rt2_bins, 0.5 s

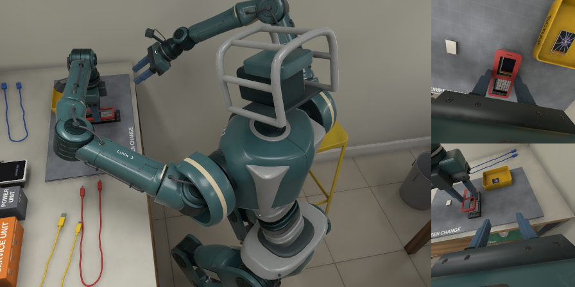R 579 19 96, 42 67 -61, 85 -52 0, 55. L 554 204 49, 0 0 -100, 85 -52 0, 48. Base. Camera -314 570 921, 44 -49 -75, -69 -72 6

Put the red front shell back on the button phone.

0 128 128 128 128 128 128 128 132 123 122 128 128 128 166 128 128 128
